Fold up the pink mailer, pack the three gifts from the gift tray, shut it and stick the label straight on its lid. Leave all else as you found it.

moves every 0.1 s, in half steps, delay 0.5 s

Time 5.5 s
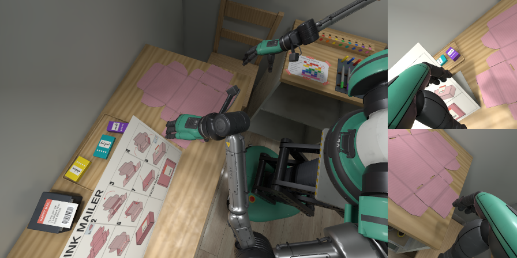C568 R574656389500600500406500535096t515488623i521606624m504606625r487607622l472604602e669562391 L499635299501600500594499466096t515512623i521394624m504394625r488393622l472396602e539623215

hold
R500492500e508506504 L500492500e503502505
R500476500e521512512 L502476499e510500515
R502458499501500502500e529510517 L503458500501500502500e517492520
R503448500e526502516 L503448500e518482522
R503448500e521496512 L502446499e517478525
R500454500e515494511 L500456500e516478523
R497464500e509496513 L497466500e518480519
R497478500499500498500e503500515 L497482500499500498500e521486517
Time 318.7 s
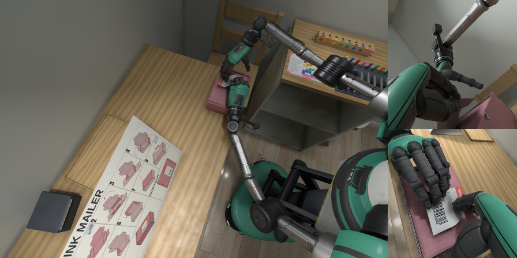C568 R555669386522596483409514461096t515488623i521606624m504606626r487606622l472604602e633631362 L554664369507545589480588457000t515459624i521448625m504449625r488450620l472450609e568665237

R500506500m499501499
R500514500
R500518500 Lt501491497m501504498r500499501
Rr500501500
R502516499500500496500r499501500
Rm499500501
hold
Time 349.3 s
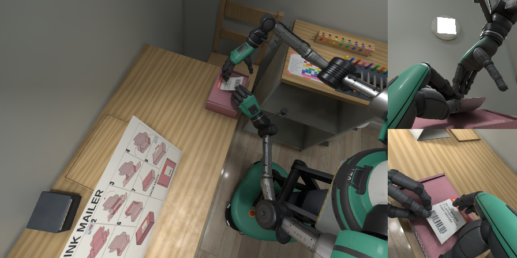C568 R554662380519596480404514476096t515488623i521606624m504606625r488607621l472604602e639634362 L554665363463527589551586496000t516460625i521449626m504447625r487453621l472451610e573667236

hold
L497498499500504500500
R499500498 L497500497500506500500
R497508497 L494500496500506500500
R495516498 L494500496500506500500t501489496
R495522498
R493522498
R492520496 L500498500
R494518496
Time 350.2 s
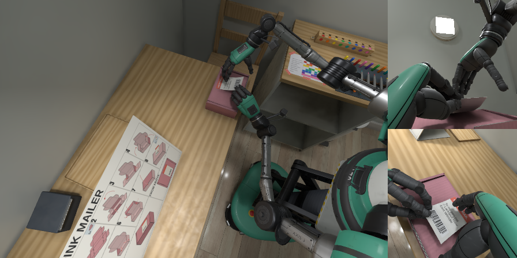C568 R554662380519596480404514476096t515488623i521606624m504606625r488607621l472604602e639634362 L554665363465527590551586494000t516460625i521449626m504447625r487453621l472451610e572667235

R497512497
hold
hold
hold
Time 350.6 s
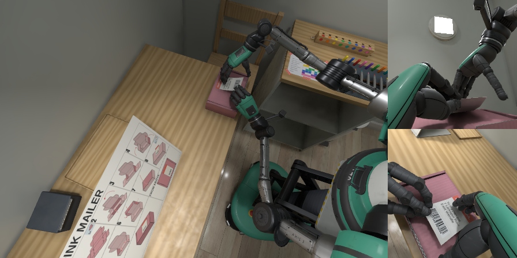C568 R553667379519596480404514476096t515488623i521606624m504606625r488607621l472604602e639636361 L553665363467527591551586493000t516459625i521449626m504447625r487453621l472451610e571667234

hold
hold
hold
hold
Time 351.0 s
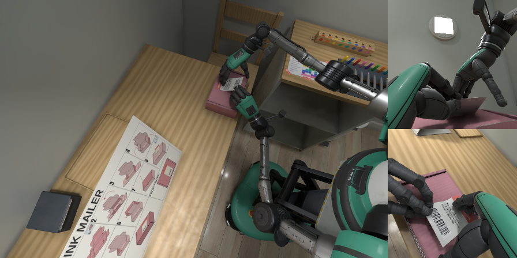C568 R552669379519596480404514476096t515488623i521606624m504606625r488607621l472604602e638636361 L553665363467527591551586493000t516459625i521449626m504447625r487453621l472451610e571667234

hold
hold
hold
hold
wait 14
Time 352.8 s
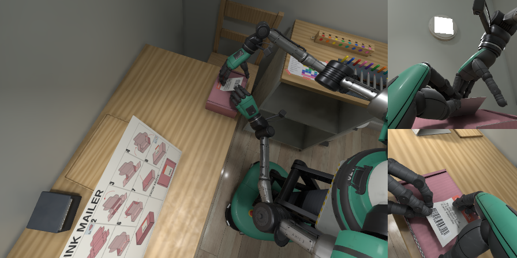C568 R552669379519596480404514476096t515488623i521606624m504606625r488607621l472604602e638636361 L553665363467527591551586493000t516459625i521449626m504447625r487453621l472451610e571667234

hold
R500504500
R500514500
R502522499
R502522499m499500501r500500501
hold
R502518499m498501501r499501501
Rm497501501
Rr498501500
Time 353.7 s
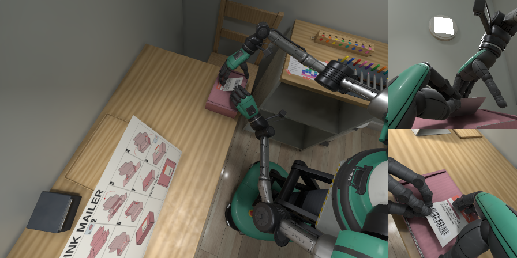C568 R552669379517596480404512476096t515488623i521606624m505606625r488606621l472604602e638637361 L553665363467527591551586493000t516459625i521448626m504447625r487453621l472451610e571667234

R504518499
R509518497m496501500
R515518494r498501500
R517518494m497500501r499500500
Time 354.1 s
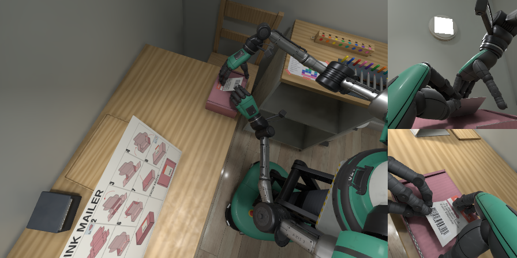C568 R552670379515597480403510476096t515488623i521606624m506606625r489606622l472604602e639637361 L553665363467527591551586493000t516459625i521448626m504447625r487453621l472451610e571667234

R519518493
R519518493m500496502 Li499503498
R517518494m501493502r501498500
Rm502491503
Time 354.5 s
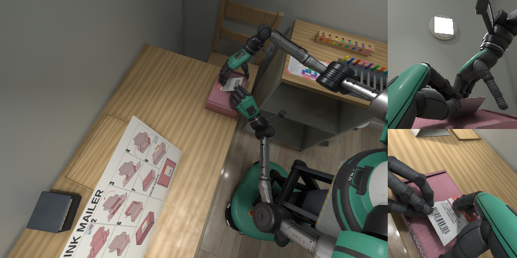C568 R552670379515597480403510476096t515488623i521606624m504608625r487608621l472604602e640638361 L553665363467527591551586493000t516459625i521448626m504447625r487453621l472451610e571667234

Rm502489503r501497501
Rm502488503
Rm502488503r500499501
Rm501488503r500499500
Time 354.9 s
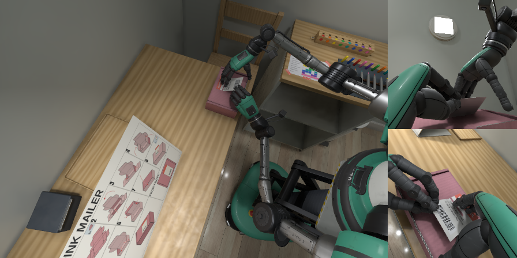C568 R555670378515597480403510477096t515488623i521606624m501613624r486609621l472604602e643639361 L553665363467527591551586493000t516459624i521448626m504447625r487453621l472451610e571667234

Rm501488503
hold
R506520498m500489502
Rr500501500
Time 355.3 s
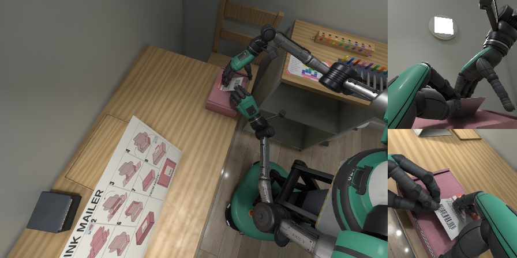C568 R555670378515597480403510477096t515488623i521606624m503611624r487607622l472604602e644639361 L553665363467527591551586493000t516459625i521449626m504447625r487453621l472451610e571667234

hold
Rm499494502
hold
Rm499495502
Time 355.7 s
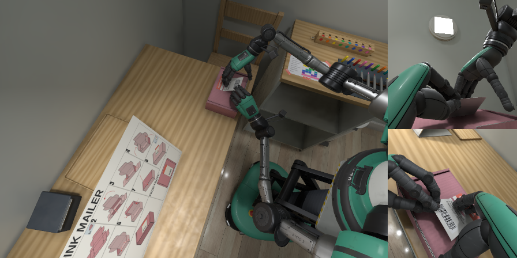C568 R555670377515597480403510477096t515488623i521606624m505606625r487606622l472604602e644639361 L553665363467527591551586493000t516459625i521449626m504447625r487453621l472451610e571667234

Rr500501500
hold
Rm498496502
hold
Rm498497501
hold
Rm498498501
hold
Rm498499502r500499500
hold
hold
Rm498500501
hold
hold
Rm498501501
hold
hold
Rm498502501
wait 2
Rm498502501 Lt502491497i500502499m500502499
R504520499 Lt501497499i500501500m500501500
Rm498503501 Lt500501500i500499500m500499500
Lt500501500i500498501r500498500l500498500
Rm498503500 Lt500502500i500497501m500498500r500497500l500497500
Lt501502500i500495501m500497500r500496500l500496500
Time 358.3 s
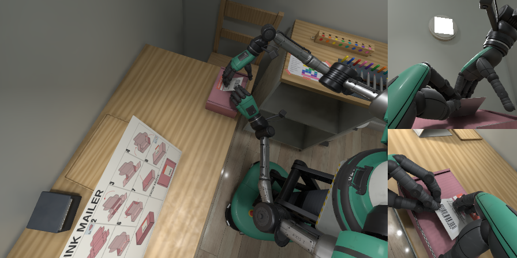C568 R556670377515597480403510476096t515488623i521606624m504605625r487606622l472604602e644639361 L553665363467527591551586493000t515459625i521449626m504447625r487453621l472451610e571667234

Rm498503500 Lt501504500i500493501m500494500r500494500l499495500
Lt501510499i500487501m500490500r500490500l501489500
Lt501514499i500486500m500488500r500486500l500485500
Lt501514498i500491499m500492500r500490500
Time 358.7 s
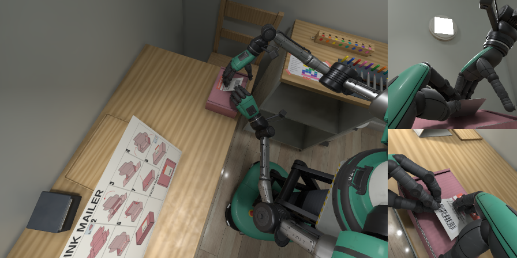C568 R556670377515597480403510476096t515488623i521606624m504606626r487606622l472604602e644639361 L553664363467526591550586493000t515462625i520449626m504447625r487453621l472450609e571667234

Rm498503501r500501500 Li501490499r500491500l500492500
Lt502505499i501496499
Lt502501500
Lt502499500
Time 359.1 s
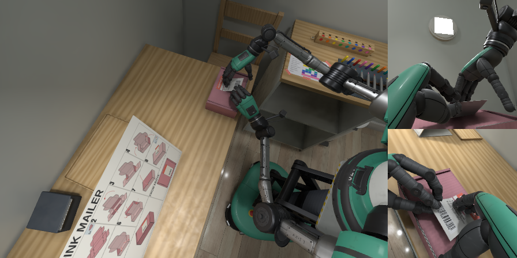C568 R556670377515597480403510476096t515488623i521606624m504606625r487607622l472604602e644639361 L553664363467526591550586493009t514467625i520445627m504440625r487446621l472444609e571667234

Rm498504500r500499500 L500500500t502497500
Lt502496500
Lt502496501
L498500501t501496501
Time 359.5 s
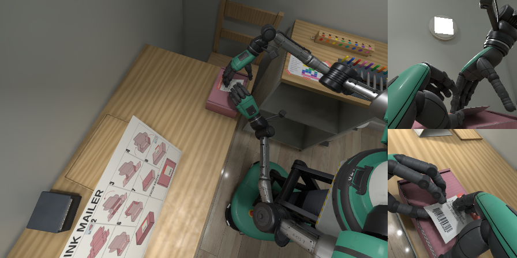C568 R556670377515597480403510476096t515488623i521606624m504606625r487607622l472604602e644639361 L553664363467526591550586493033t514481623i521432627m504432625r487433621l472431610e570667234

L498500501t501496501
hold
Lt500498500
hold
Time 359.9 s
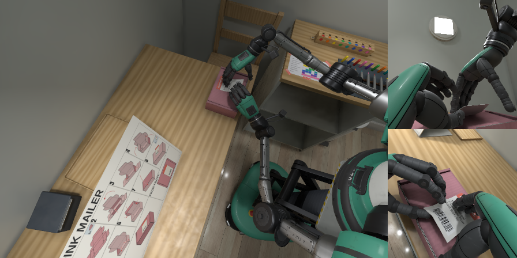C568 R556670377515597480403510476096t515488623i521606624m504606625r487607622l472604602e644639361 L553664363467526591550586493031t515479623i521433626m504432625r487432621l472430610e571667234

L498500501
Rm498504501 Lt499500500
hold
hold
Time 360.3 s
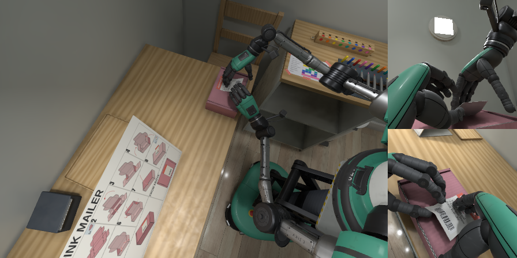C568 R556670377515597480403510476096t515488623i521606624m504606625r487607622l472604602e644639361 L554664363467526591550586493027t516474624i521433626m504432625r487432621l472430610e571667234

hold
hold
L497502503
Rm498503500 L495504504
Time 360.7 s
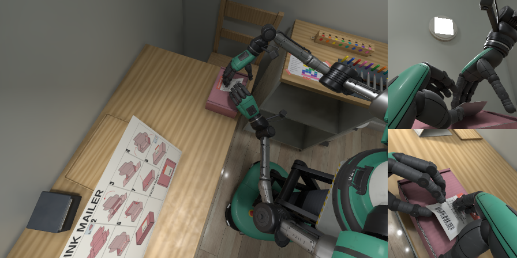C568 R556670377515597480403510476096t515488623i521606624m504606625r487607622l472604602e644639361 L553664362467526591550586493026t516474624i521433626m504432625r487432621l472430610e571667234

L495504504
hold
hold
hold
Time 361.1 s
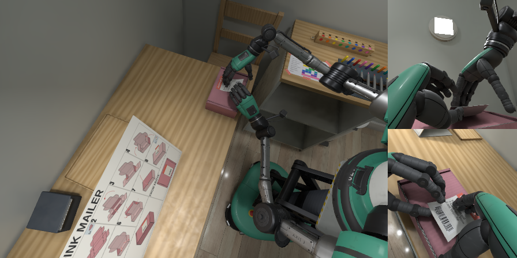C568 R556670377515597480403510476096t515488623i521606624m504607626r487607622l472604602e644639361 L554664362467526591550586493026t515474624i521433626m504432625r487432621l472430610e571667234

Rm499503501
hold
hold
hold
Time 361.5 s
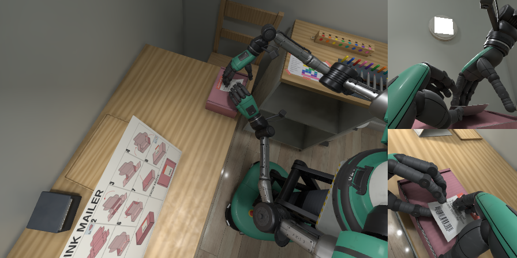C568 R556670377515597480403510476096t515488623i521606624m504607625r487607622l472604602e644639361 L553664363467526591551586493026t515474624i521433626m504432625r487432621l472430610e570667234

Rm499502500
hold
hold
hold
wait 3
